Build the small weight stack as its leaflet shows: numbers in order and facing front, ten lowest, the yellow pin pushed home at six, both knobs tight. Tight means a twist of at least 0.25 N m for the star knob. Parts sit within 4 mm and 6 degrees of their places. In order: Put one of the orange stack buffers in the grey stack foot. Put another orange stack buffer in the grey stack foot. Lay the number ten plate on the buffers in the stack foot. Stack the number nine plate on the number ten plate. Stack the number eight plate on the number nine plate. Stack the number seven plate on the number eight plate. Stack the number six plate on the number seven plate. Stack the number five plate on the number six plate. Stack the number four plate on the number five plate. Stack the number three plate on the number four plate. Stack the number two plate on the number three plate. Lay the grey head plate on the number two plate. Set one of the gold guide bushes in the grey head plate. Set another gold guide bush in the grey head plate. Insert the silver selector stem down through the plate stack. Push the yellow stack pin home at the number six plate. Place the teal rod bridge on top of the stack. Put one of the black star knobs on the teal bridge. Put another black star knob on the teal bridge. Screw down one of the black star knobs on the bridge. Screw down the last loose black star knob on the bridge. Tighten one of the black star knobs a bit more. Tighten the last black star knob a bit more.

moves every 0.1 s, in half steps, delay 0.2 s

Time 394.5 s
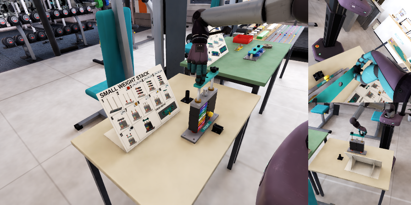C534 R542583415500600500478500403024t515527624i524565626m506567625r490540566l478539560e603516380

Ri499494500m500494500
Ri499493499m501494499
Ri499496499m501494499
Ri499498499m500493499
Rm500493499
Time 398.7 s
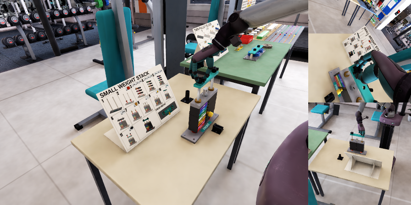C534 R542583415500600500400500510017t510528624i527558626m507562627r490543556l478542551e627496359

Rt504486500i497520498m499516498r500498506l500499503
Rt505496501i496515498m499506499r500499504l501499506
Rt504502501i497504500m500499501l501499504
Rt502505501i499497502m500496501r500500502
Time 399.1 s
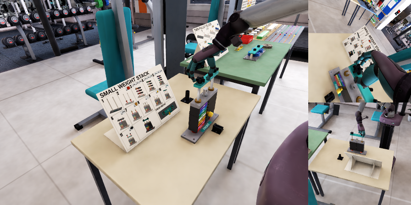C534 R542583416500600500401500510048t512515624i525576624m506578625r490540560l478540555e627496359

Ri500495501r500500502l500500502
Ri500496501r500500502l500500502
Ri500498500r500500502
Rr500500502
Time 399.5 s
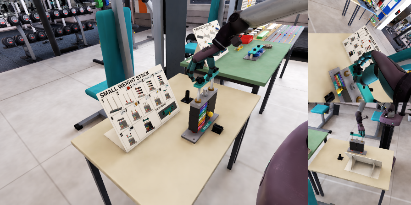C534 R542583415500600500401500510041t514519625i524575625m506575626r490540564l478539559e627496359

Rr500500502
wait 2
R499492496
R501486498500498500500
R507476504500492500500
R515470515502486501500t501499500i500501500m500501500
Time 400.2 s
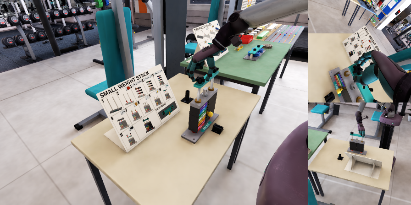C534 R542583415500600499400500510041t514519625i524574625m506575626r490540566l479539560e627496359

R530468534502472501500
R547472553500458500500
R564482574500440500500
R575492588500430500500
